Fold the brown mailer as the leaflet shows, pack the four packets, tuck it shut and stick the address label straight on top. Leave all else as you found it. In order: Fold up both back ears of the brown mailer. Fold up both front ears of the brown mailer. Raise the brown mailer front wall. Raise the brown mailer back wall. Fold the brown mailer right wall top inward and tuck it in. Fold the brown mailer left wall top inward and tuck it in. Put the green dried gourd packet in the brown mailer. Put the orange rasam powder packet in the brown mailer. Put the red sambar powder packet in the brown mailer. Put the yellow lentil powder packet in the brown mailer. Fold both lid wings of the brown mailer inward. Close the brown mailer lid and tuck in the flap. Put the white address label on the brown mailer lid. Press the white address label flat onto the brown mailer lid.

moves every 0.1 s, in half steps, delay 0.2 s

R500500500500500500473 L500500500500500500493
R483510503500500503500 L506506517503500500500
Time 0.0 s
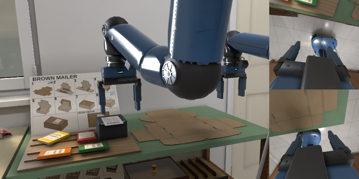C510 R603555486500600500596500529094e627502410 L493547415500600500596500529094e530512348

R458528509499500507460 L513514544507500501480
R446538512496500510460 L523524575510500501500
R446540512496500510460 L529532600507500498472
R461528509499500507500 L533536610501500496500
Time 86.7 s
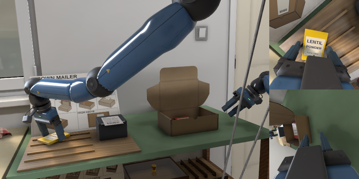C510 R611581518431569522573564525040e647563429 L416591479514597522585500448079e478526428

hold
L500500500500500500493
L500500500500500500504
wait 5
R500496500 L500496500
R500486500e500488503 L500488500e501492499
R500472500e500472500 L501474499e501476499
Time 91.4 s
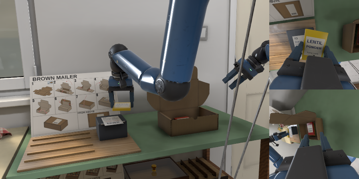C510 R611548519431569522573564525040e647530429 L495563491499597526600501502074e535528408

L610510533500486497500
L610510536501488499500
L610510536501490499500
L610508539501490499500
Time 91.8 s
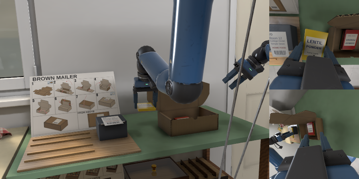C510 R611548519431569522573564525040e647530429 L520565497496597525599501514074e540529407

L608508541501490499500
L608508541499490499500
L605508538499490499500
L590506531501490499500
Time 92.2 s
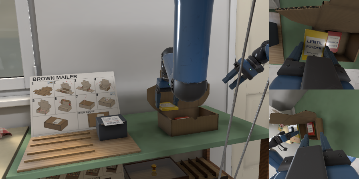C510 R611547518431569522573564525040e647530429 L544568505493597525597501522074e545527414

L568506524501492499500
L538502515
hold
L500498500
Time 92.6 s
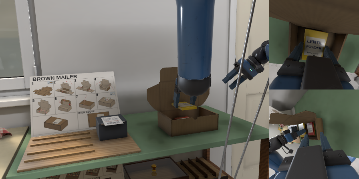C510 R612548519431569522573564525040e647530429 L561569511492597525596501529074e549526419

hold
L499504499
L500532497
L501562499
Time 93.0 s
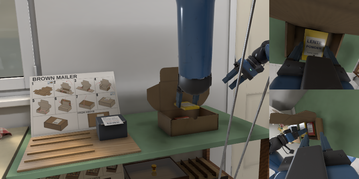C510 R611547518431569522573564525040e647530429 L562569512492597525596500529074e549525420

L500572500
L499564499500500500516
L499536499
L500510500
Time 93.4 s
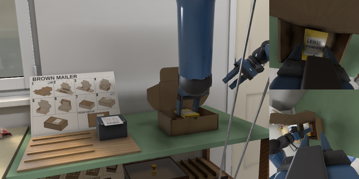C510 R611547519431569522573564525040e647530429 L562582511492597524596501529074e549526419

hold
hold
hold
hold
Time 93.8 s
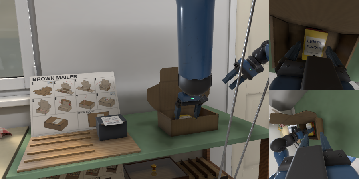C510 R611547519431569522573564525040e647530429 L562585511492597524596501529090e549526419

hold
R490490507480512503500 L501472499
R479478516459524508500 L499442499
R469468523442534511500 L489418495501500499500
R462462528428540511500 L473408485503500494492
R458458532421540513500 L449422470507500490500
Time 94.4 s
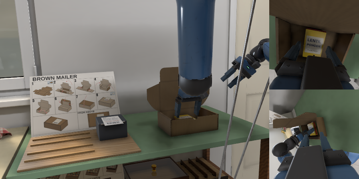C510 R608544521431570516571570502040e647529438 L562577511492597525596500529090e549526419

R458456532420540514500 L426444456511500486482
R457454530421540513500 L411460448511500483500
R457452530421540513500 L407464449512502484471
R458454532420538511500 L407462458517518486500
